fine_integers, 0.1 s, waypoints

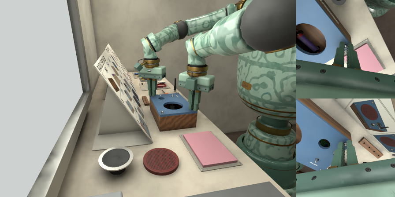R 516 -95 884, -1 0 -100, 87 -49 -1, 7. L 375 66 882, 1 0 -100, -74 67 -1, 7. Base. Camera 556 629 1145, -3 -93 -37, -100 4 -3
51610,-9528,88360,-27084,-15894,129,716,37547,6591,88245,-12725,28652,-118,740,0,0,0

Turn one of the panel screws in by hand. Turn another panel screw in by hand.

51650,-9419,88312,-29986,-9256,132,12,37531,6567,88277,-6078,30709,-43,35,-1,2,-3
